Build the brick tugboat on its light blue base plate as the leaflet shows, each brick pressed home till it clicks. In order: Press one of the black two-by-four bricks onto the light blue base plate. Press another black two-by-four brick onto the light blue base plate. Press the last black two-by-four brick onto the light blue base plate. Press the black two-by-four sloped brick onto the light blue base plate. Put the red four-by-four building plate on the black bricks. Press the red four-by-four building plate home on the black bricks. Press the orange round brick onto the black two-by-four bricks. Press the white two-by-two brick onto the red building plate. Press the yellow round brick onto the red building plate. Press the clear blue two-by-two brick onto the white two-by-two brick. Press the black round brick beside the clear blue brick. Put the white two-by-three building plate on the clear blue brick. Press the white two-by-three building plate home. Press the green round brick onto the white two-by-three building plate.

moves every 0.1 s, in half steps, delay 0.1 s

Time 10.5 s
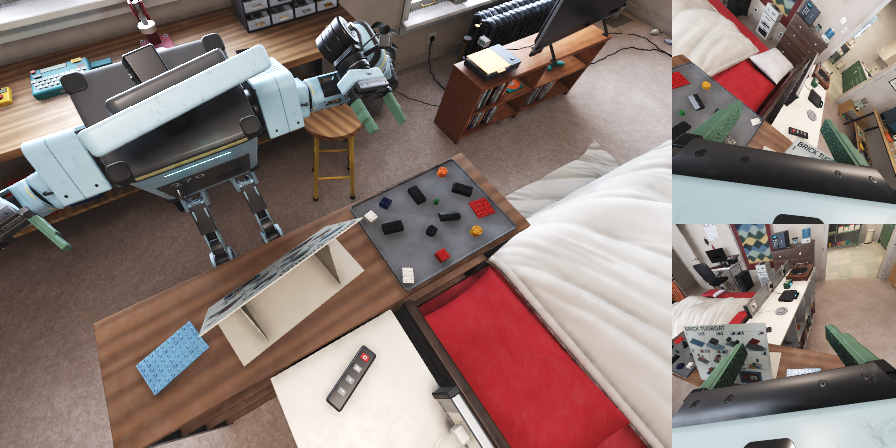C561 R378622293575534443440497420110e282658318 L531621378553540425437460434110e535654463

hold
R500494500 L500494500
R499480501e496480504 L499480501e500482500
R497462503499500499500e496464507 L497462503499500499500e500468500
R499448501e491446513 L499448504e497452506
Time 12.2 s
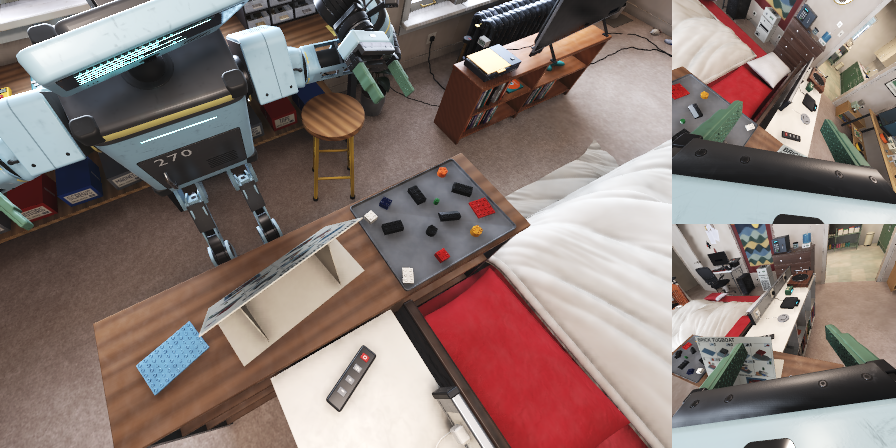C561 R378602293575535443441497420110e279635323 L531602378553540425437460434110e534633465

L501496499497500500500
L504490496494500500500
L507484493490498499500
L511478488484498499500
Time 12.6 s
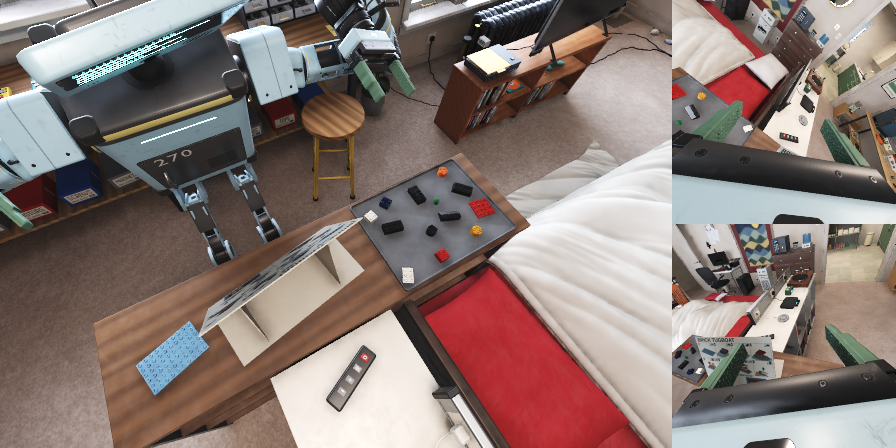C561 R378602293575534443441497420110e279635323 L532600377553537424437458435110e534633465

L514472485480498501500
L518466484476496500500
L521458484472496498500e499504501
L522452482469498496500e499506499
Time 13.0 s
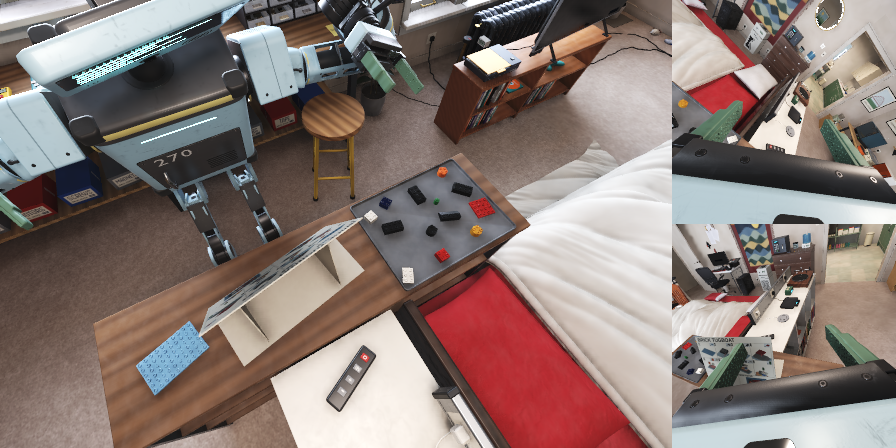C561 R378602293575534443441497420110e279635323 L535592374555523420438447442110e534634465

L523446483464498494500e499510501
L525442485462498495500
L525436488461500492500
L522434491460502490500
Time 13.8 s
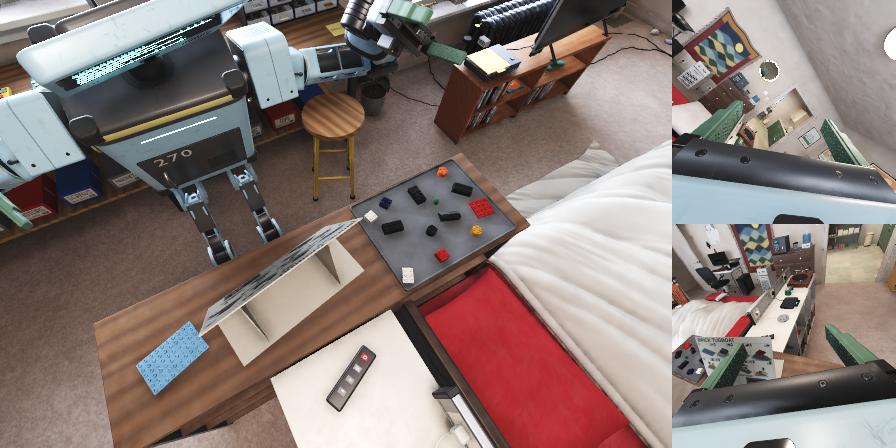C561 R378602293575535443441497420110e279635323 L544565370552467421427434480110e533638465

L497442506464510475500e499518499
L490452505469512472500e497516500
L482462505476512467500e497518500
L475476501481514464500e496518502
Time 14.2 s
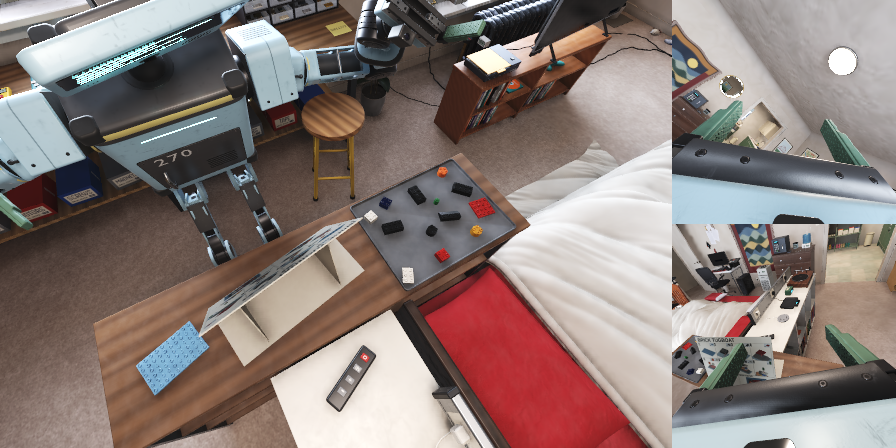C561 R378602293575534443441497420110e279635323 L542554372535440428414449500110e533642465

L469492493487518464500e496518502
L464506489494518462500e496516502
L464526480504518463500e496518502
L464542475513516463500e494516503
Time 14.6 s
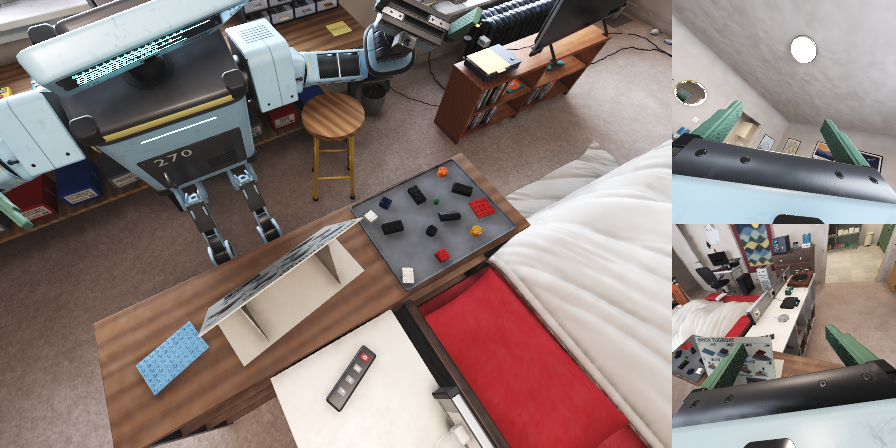C561 R378602293575535443441497420110e279635323 L535555369508431428404475514110e532645466

L465562468521516462500e493516505
L473582462530516465500
L483602457538512467500e494516503
L493612461541510470500e495514506
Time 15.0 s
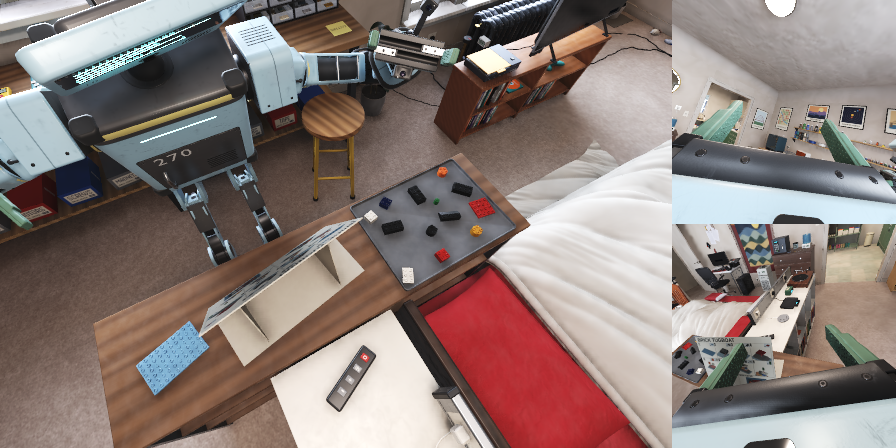C561 R378602293575534443441497420110e280635323 L529572361483449416402497522110e530649467

L503628462548508474500e495510506
L513636471553504478500e493510507
L525646479556498483500e492512509
L535650489559494486500e492510509
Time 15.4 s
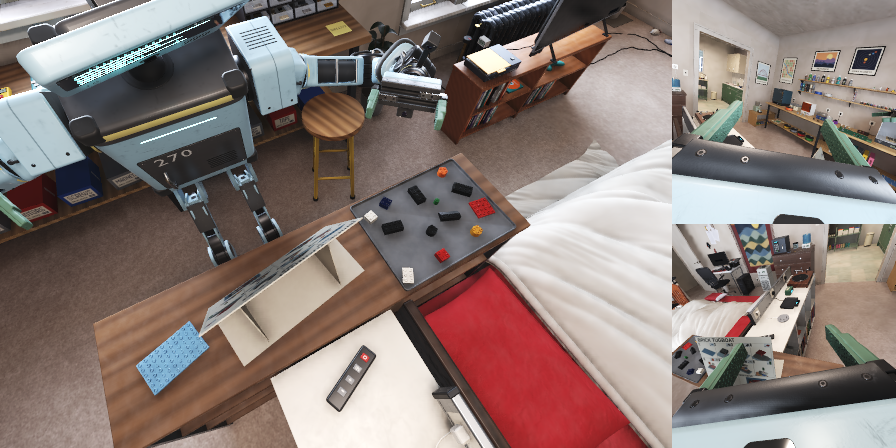C561 R378602293575534443441497420110e279635323 L532602354475488404403503525110e529653468

L544650499560492490500e493508507
L549646512561488493500e493508507
L553642525559484495500e493508507
L554632536558482496500e495506509
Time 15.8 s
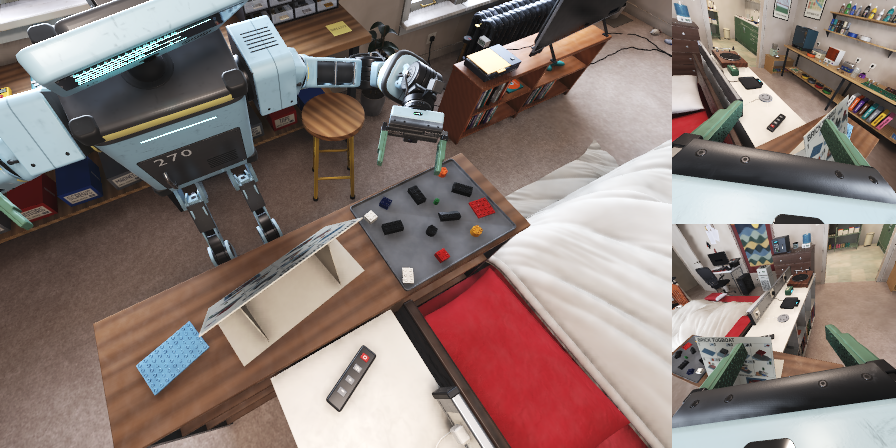C561 R378602293575534443441497420110e280635323 L542631355482527405402499518110e527655469

L553624546555480499500e493506510
L552612553552480499500e493506507
L549598559550478499500e495504506
L545590560545478501500e495504509
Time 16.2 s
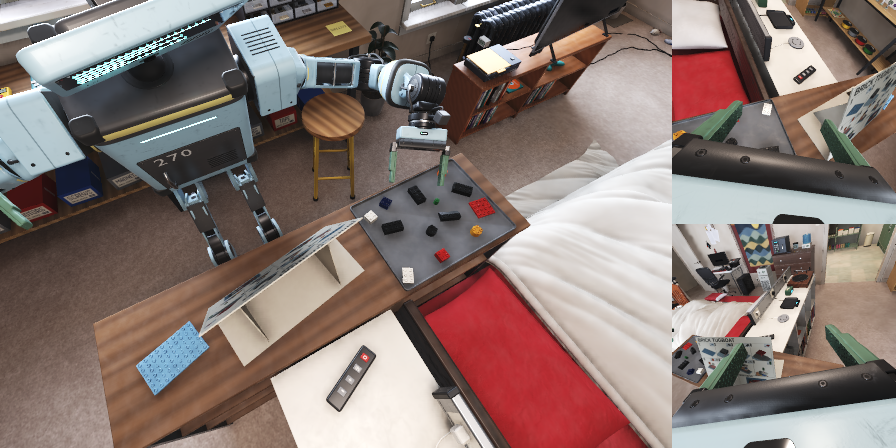C561 R378602293575534443441497420110e280635323 L554659367497566425400496500110e525657471

L539576561540478501500e496502507
L534562558535480500500e496502504
L529552554531482499500e497502503
L525542547527484500500e497502503
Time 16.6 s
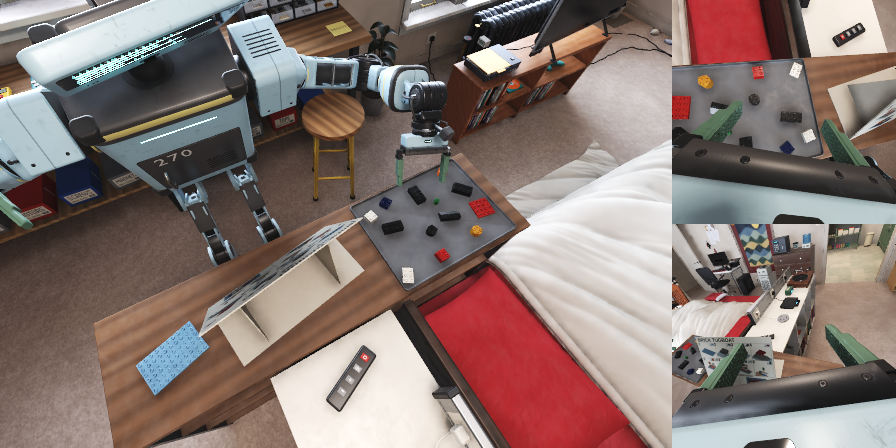C561 R377602293575534443441497420110e279635323 L561673379506582443401497485110e525658473

L519534542523486502500e499500501
L514524532517488499500e499500501
L511518524513492498500e499500501
L506510514508496500500
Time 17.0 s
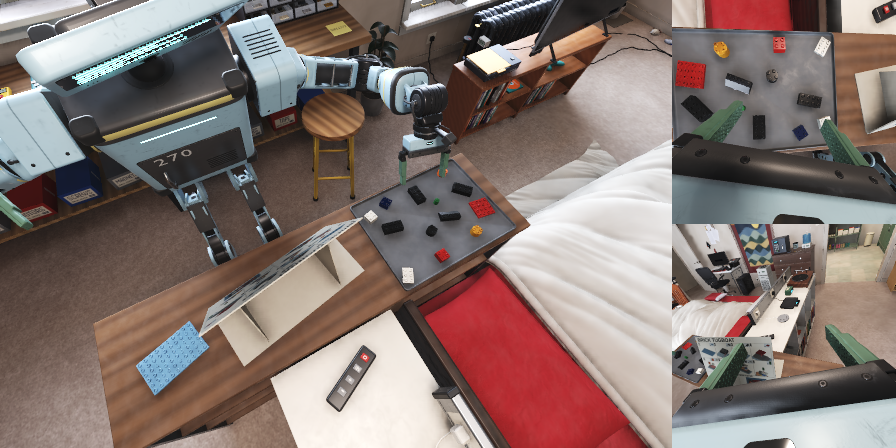C561 R378602293575534443441497420110e280635323 L566680387511590458403500474110e524658473

hold
hold
L500498500
hold
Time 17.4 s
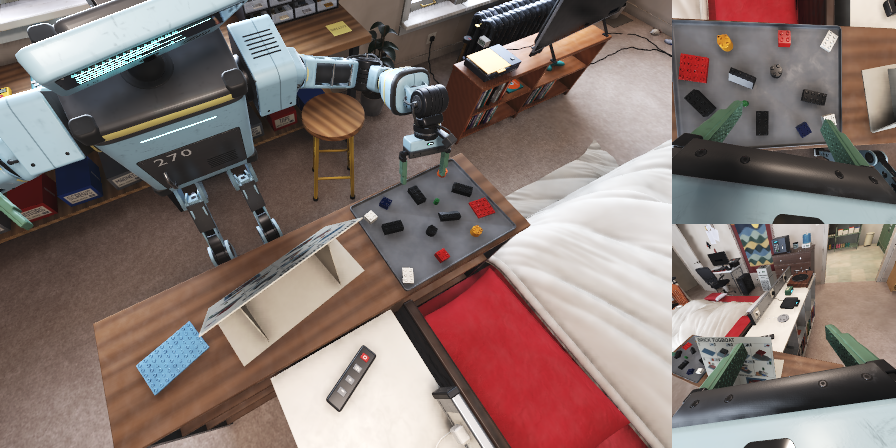C561 R378602293575534443441497420110e280635323 L566680388511591459404500473110e524658473

L499500499500500500470
L488512492
L477526484
L464540475
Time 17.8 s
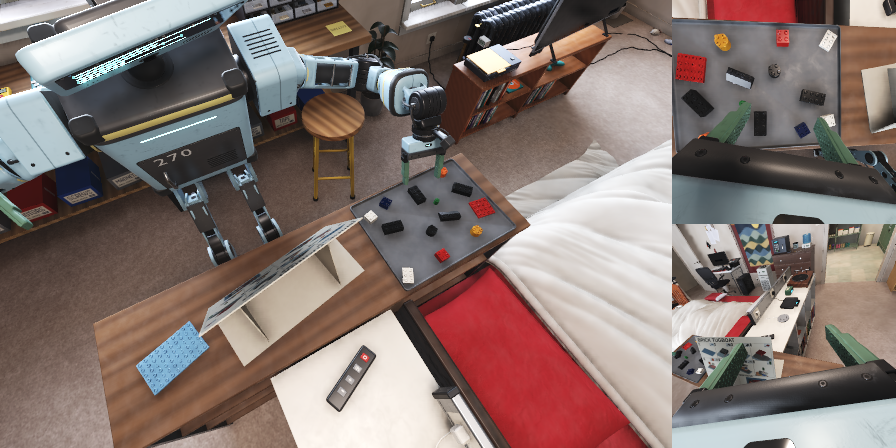C561 R378602293575534443441497420110e280635323 L563683386511591460404500473080e523659473

L450552465
L444562460
L443566456
L453566460501500501500
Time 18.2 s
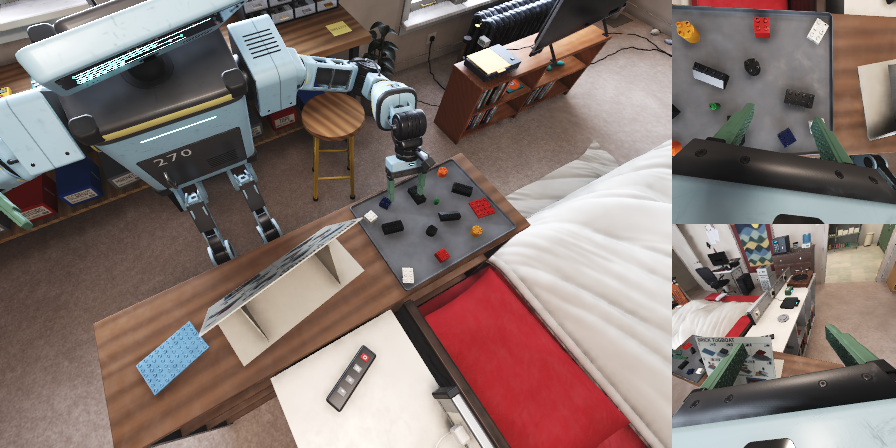C561 R378602293575534443441497420110e280635323 L552696378511591460404500473080e523661472

L464562465
L482550472
L493540480
L500524489
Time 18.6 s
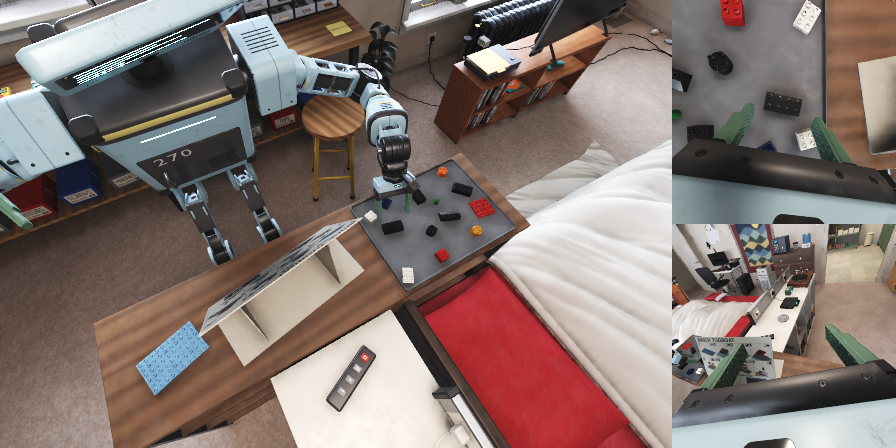C561 R378602293575534443440497420110e280635323 L548708371511591461404500473080e524665468

L501512496
hold
hold
hold
L503512494
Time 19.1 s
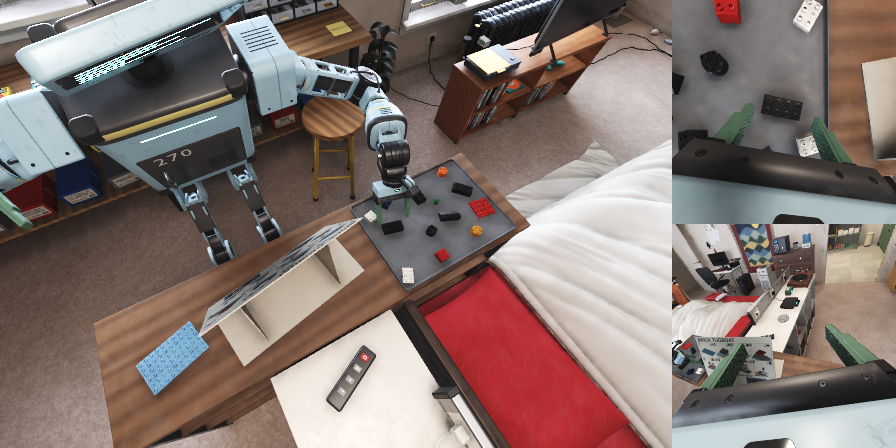C561 R378602293575534443441497420110e280635323 L548709371511591461404500473080e523666467

L507526490
L507534487
L505530488
L504524490500502500500
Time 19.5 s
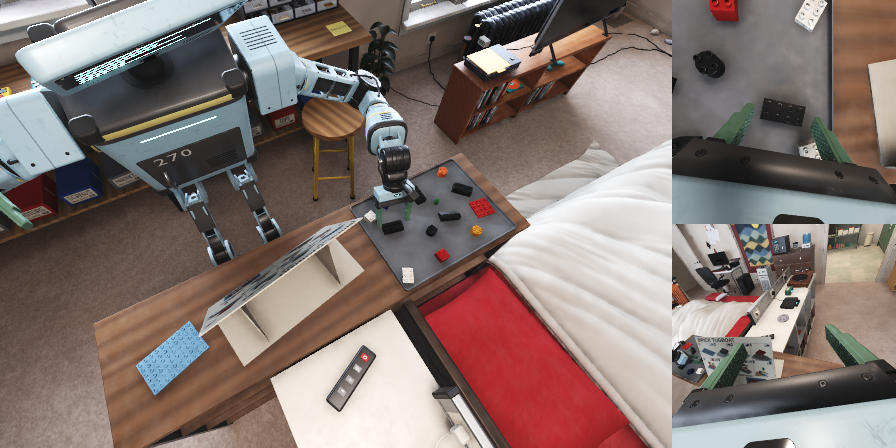C561 R378602293575534443441497420110e280635323 L549715369511591461404500473080e523669465

L503518494
L501510499
hold
L500500500
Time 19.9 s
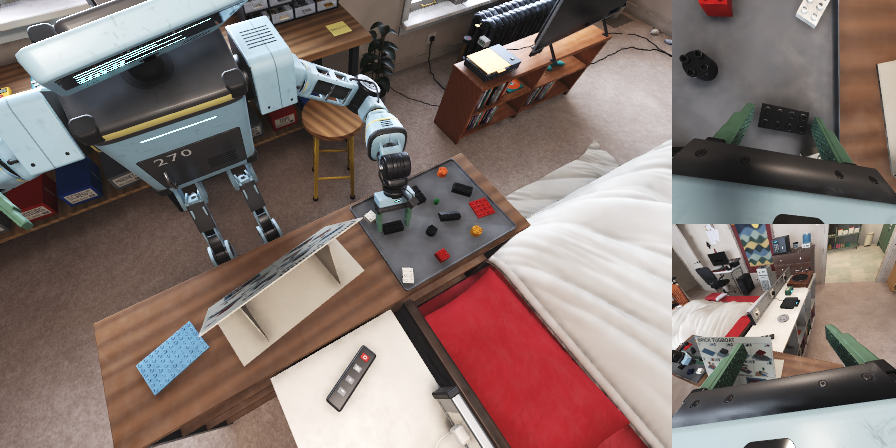C561 R378602293575534443441497420110e280635323 L549718368510591461403500474080e522670464

hold
L500500500501500499460
L500500500500500500460
L501500499500500500460
L500500500500500500460
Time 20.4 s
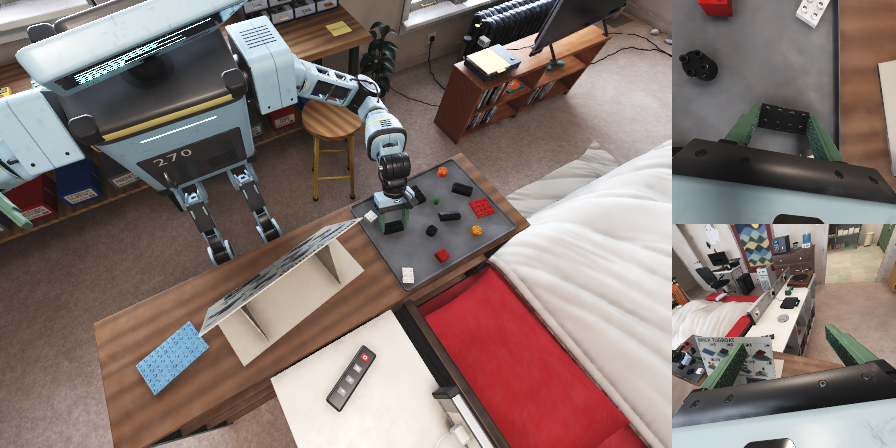C561 R378602293575534443441497420110e280635323 L549718368511591461403500474063e522670463

L500496500500500500490
L500478500500500500490
L503456500500500500490
L501432499499498499500
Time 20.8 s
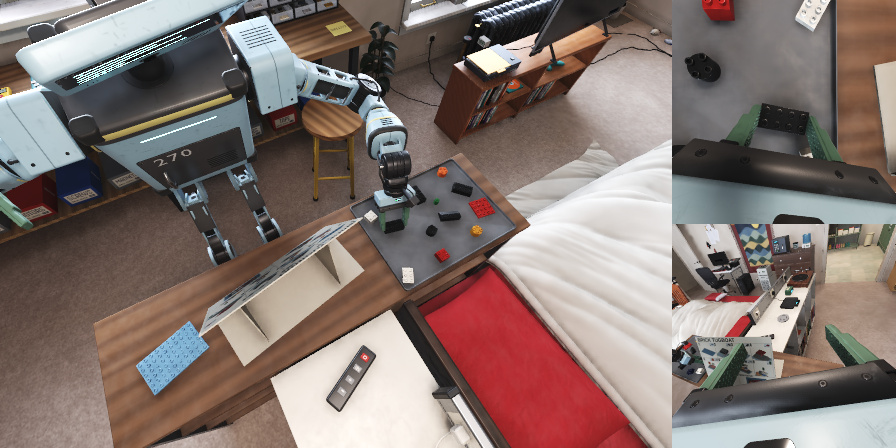C561 R378602293575534443441497420110e280635323 L550715368511591461403500474062e523669463

L501414496
L502396491497498500500
L505384486497498500500e526464480
L506380481497496500500
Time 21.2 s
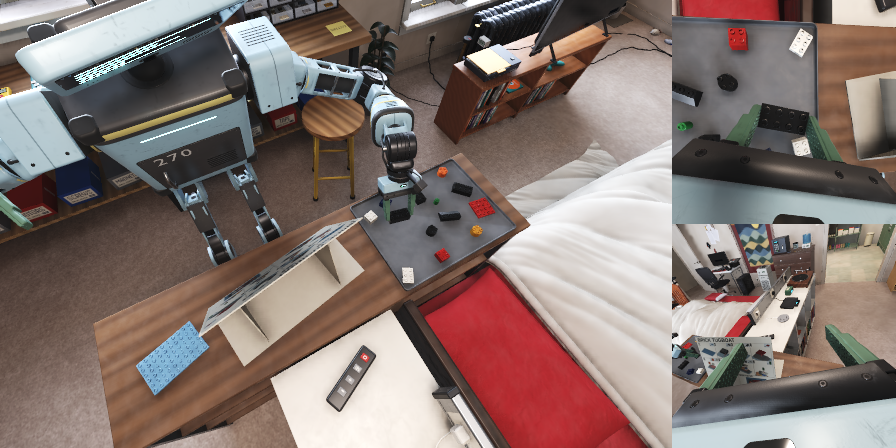C561 R378602293575534443441497420110e280635323 L550691366512590459404500472062e529660462

L507378477496496499500
L507378474496496499500
L506380473496496499500
L500382467494496497500
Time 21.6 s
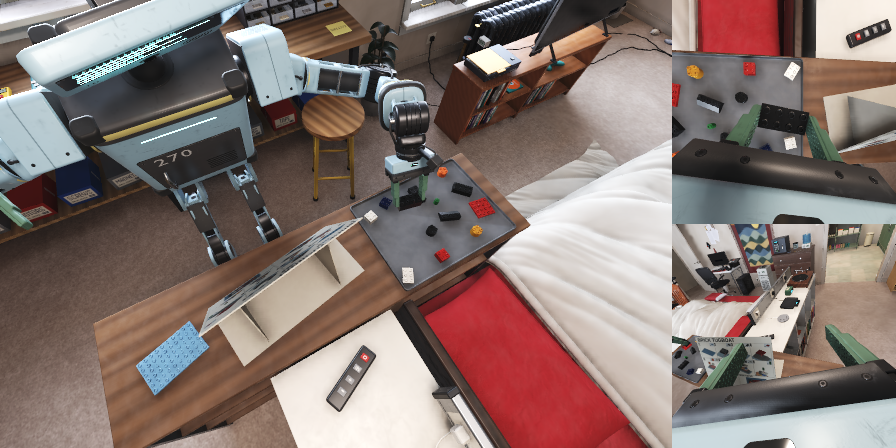C561 R378602293575534443440497420110e279635323 L551665361514589457405500469062e535652452

L490384464494494497500
L470396456494494497500
L451408447494496497500e512470407
L429428441494496497500e510452427
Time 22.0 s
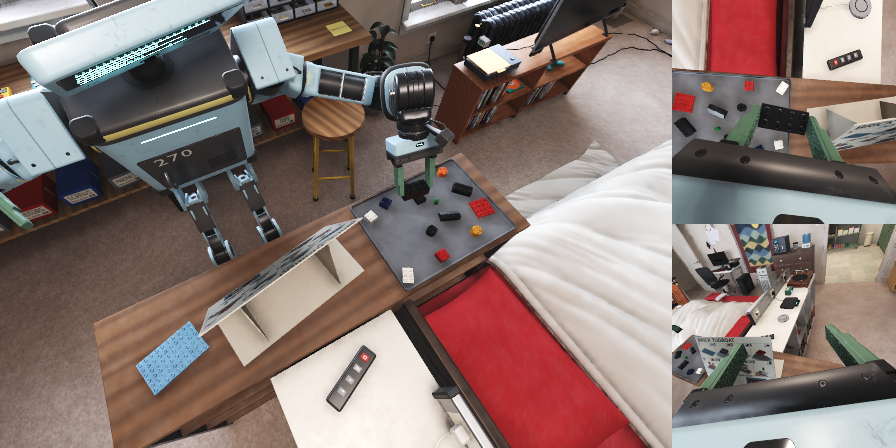C561 R378602293575535443440497420110e279635323 L545643352517587454406500466062e538647433

L410446439494494497500e507440442
L398470439493494496500e503442449
L393488442493496499500e499448448
L391500444494496500500e495450444
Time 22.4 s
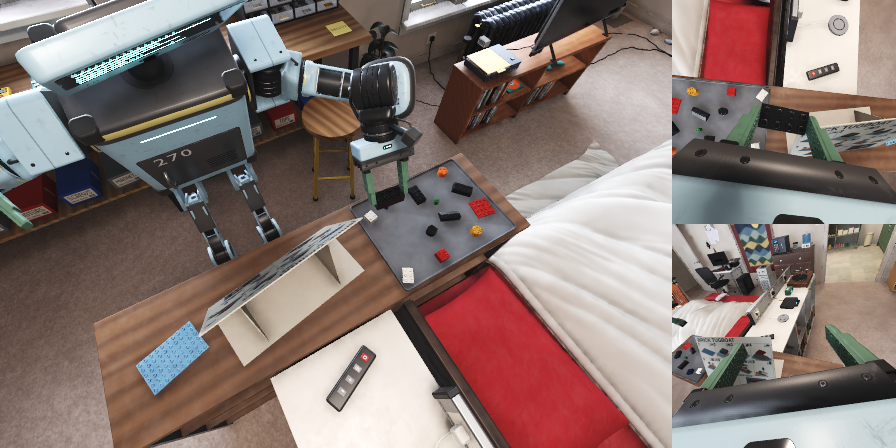C561 R378602293575535443440497420110e280635323 L524635338521585451408501461062e539635421

L390508445493496499500e487460431
L390512445494496497500e480464422
L390514445496496499500e472460418
L393510448496496499500e464464412
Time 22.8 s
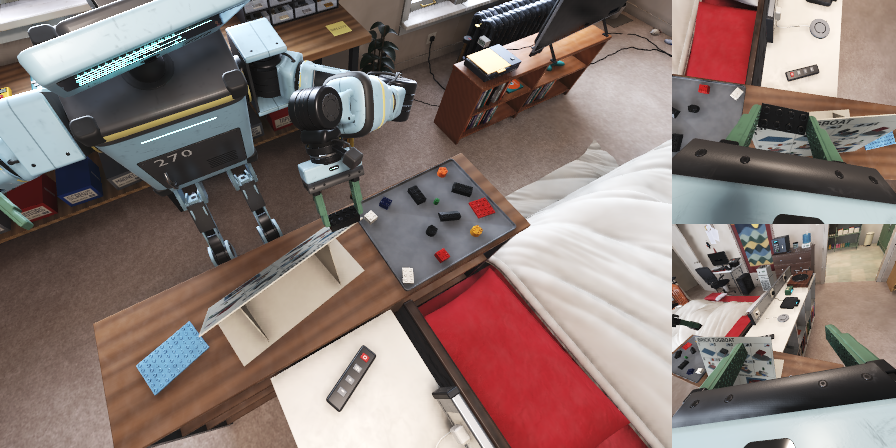C561 R378602293575534443440497420110e279635323 L503637328524583449409501458062e536628408

L396512448496498499500e458462415
L405510453496498499500e456464424
L422506461e456464438
L439508472497498500500e465474455
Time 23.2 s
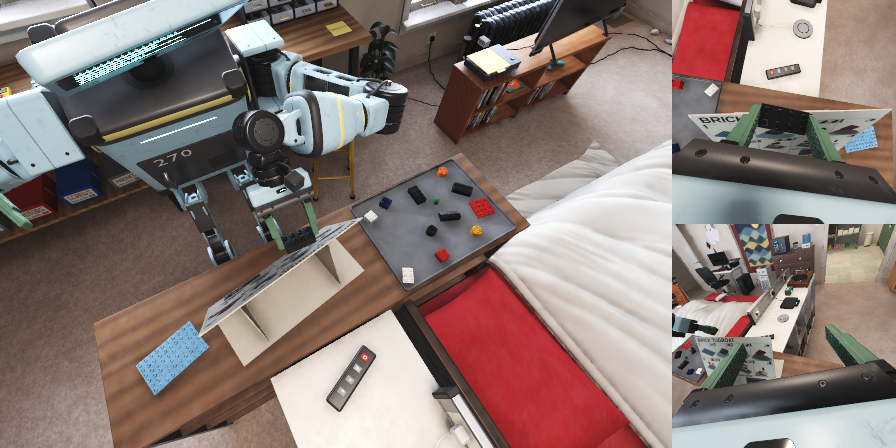C561 R377602293575534443440497420110e280635323 L479639316526581448410500456062e525618387

L457506479e472484466
L475502488
L491500495
hold
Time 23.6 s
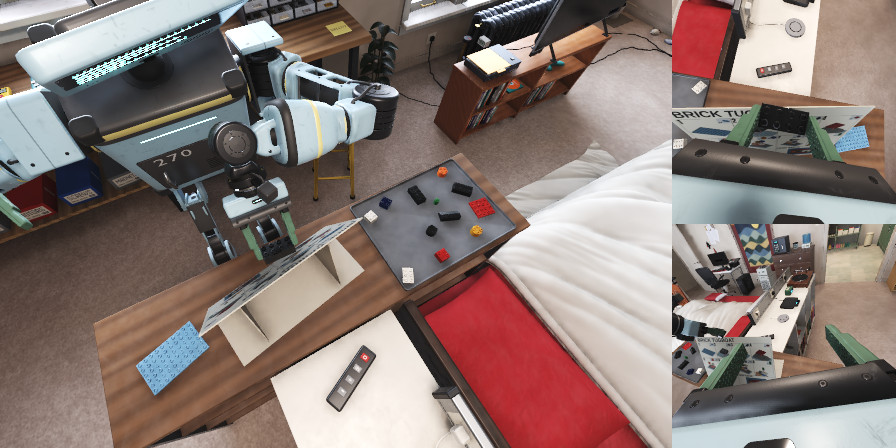C561 R377602293575534443441497420110e280635323 L473640312526581447410500455062e521615382

hold
hold
B500498500
B500495500
B500491500
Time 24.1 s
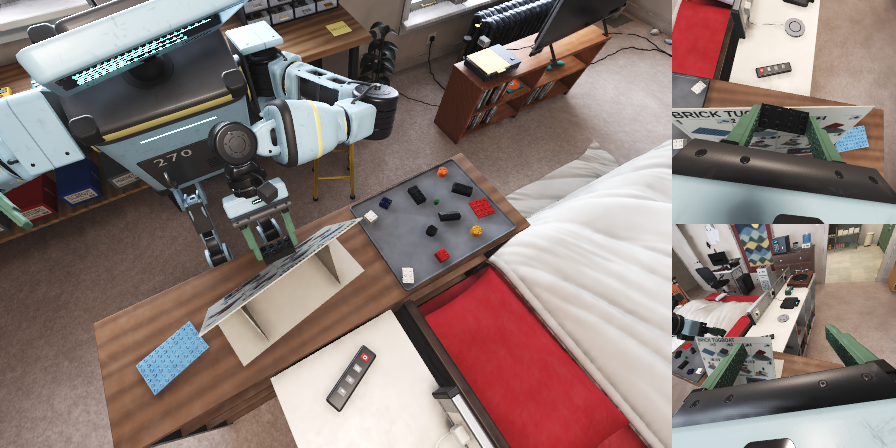C561 R377602293575534443441497420110e279635323 L473640312526581447410500456062e521615382

B500487500
B500483500
B500479500
B500476500
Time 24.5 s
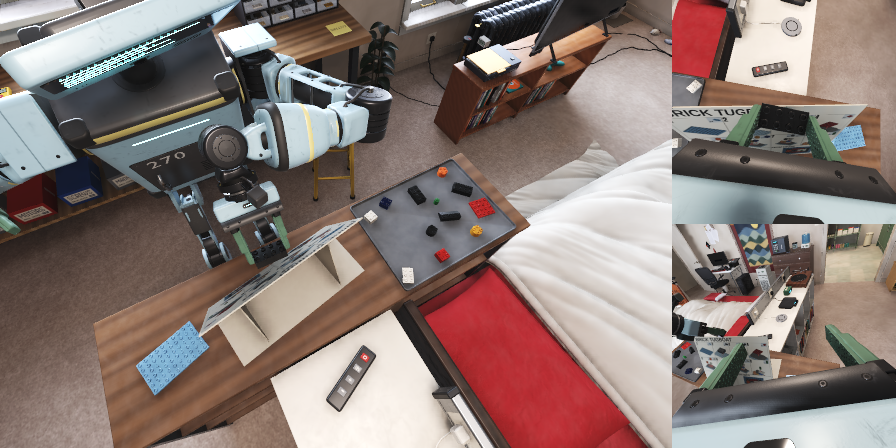C561 R372602290575534443441497420110e273635319 L467640309526581447410500456062e514615378

B500473500
B500470500
B500468500
B500466500
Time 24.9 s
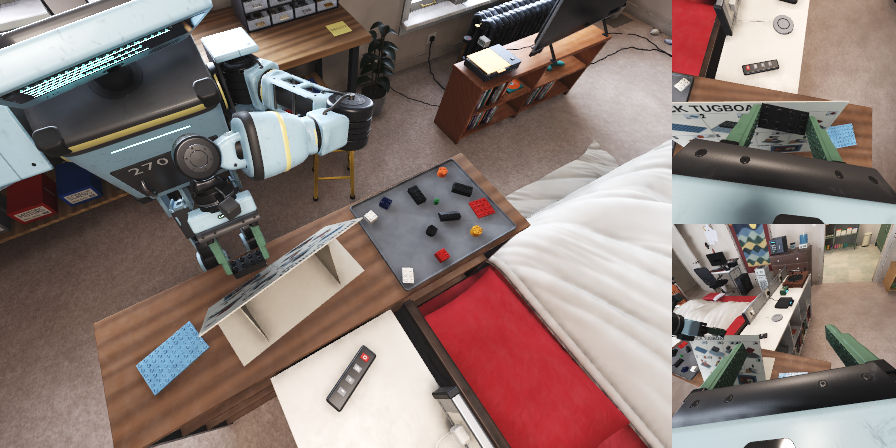C561 R361602284575534443441497420110e261635313 L457640304526581447410500456062e503615372

B500464500
B500463500
B500462500
B500462500
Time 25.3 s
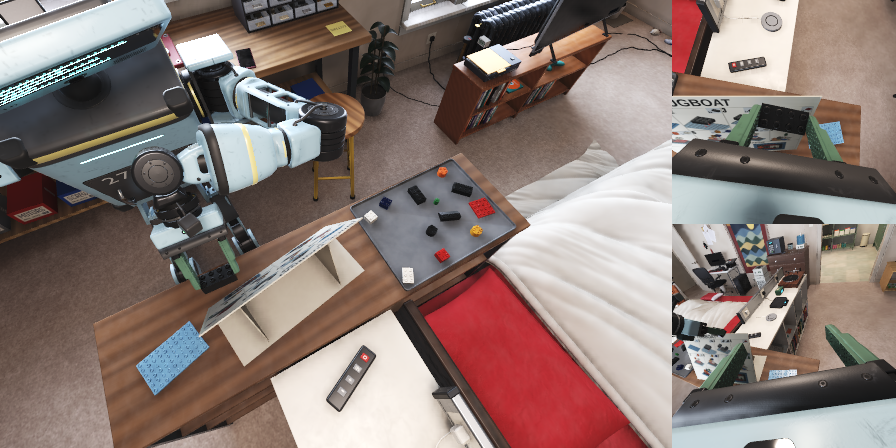C561 R347602277575534443441497420110e247635305 L442640296526581447410500456062e488615364

B500463500
B500463500
B500464500
B500466500
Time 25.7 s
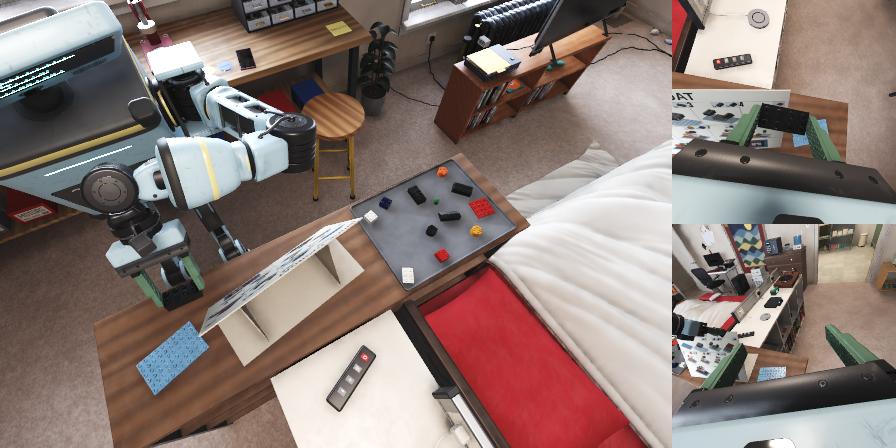C561 R334602270575534443441497420110e236635299 L430640289526581447410500456062e478615359

B500468500
B500470500
B500473500
B500476500
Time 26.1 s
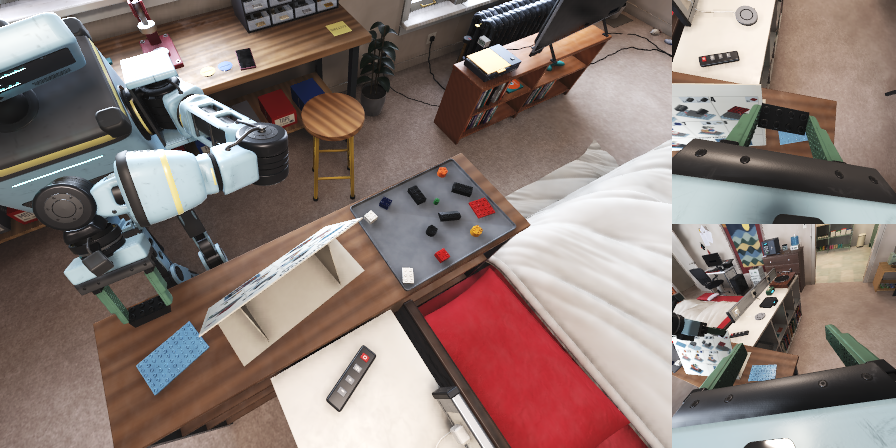C561 R320602262575534443441497420110e221635291 L416640281526581447410500456062e462615350

B500479500
B500483500
B500487500
B500491500
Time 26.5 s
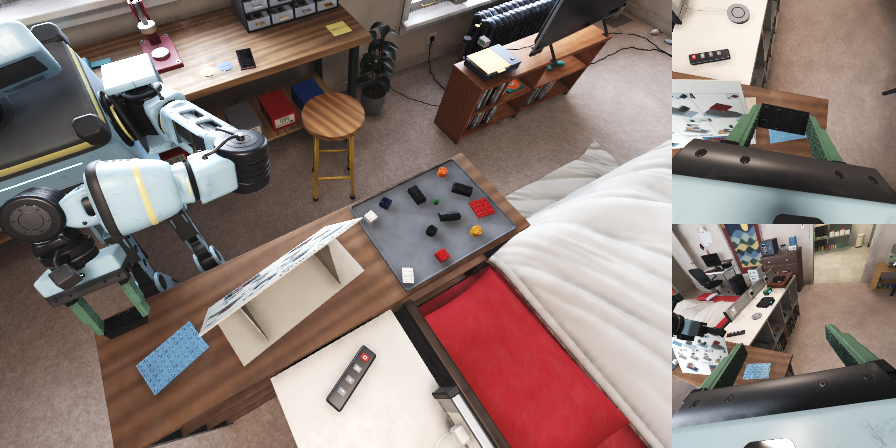C561 R312602258575534443441497420110e214635287 L408640277526581447410500456062e456615347

B500495500
hold
hold
L484514499501498501500
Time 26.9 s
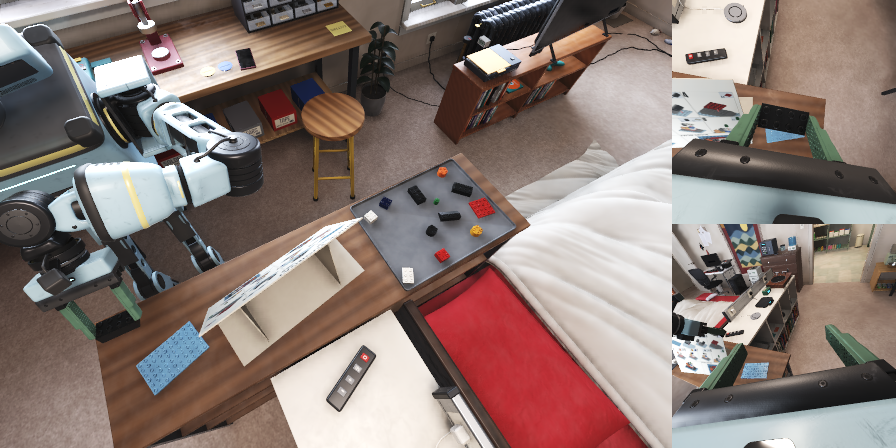C561 R311602257575534443441497420110e213635287 L406640276526581447410500456062e454615346

L466532496503494503500
L456556492504492501500
L456574492506488503500e469506466
L463598496509484505500e470518467
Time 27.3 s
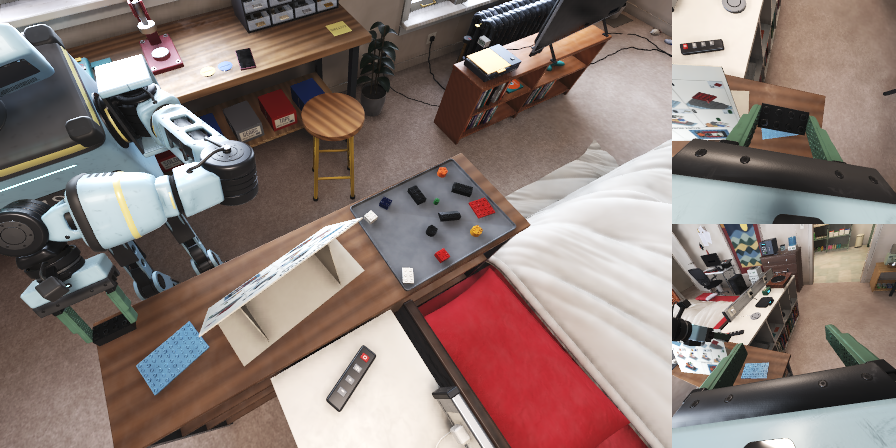C561 R311602257575534443440497420110e213635287 L399649275527583451413500451062e449618339

L469614499512480508500e470544467
L477626498513478509500e473566470
L483624498510478509500e478568480
L492628500509480508500e482572487
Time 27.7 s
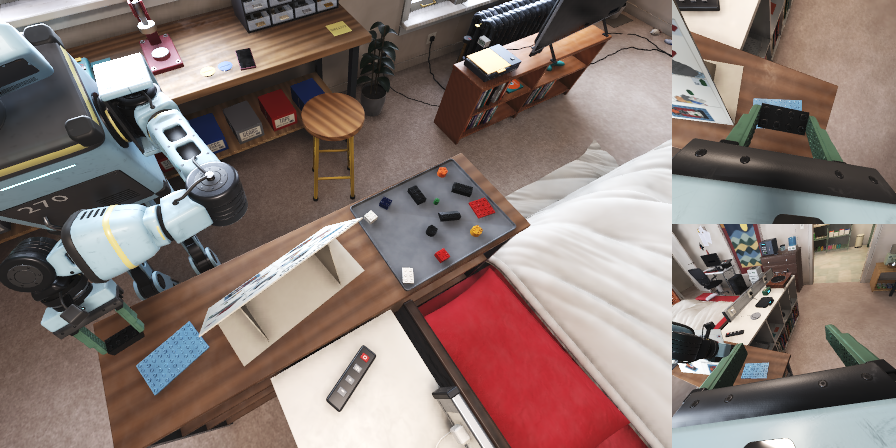C561 R311602257575534443440497420110e213635287 L393671274529587461420500440062e444626334

L496622502507482507500
L499612501506488505500
L499592499503494503500
L497572500
